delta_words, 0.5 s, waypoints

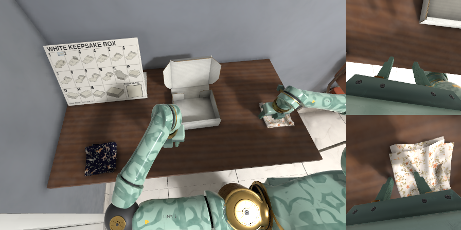R 447 749 419, 4 98 17, 100 -5 4, 54. L -30 639 239, 0 100 0, 100 0 0, 50. Base. Camera 764, -2 87 50, 100 2 0

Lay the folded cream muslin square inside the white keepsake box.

R right 7 down 2 away 1 tipaway 0 close 10 L right 0 B500500500
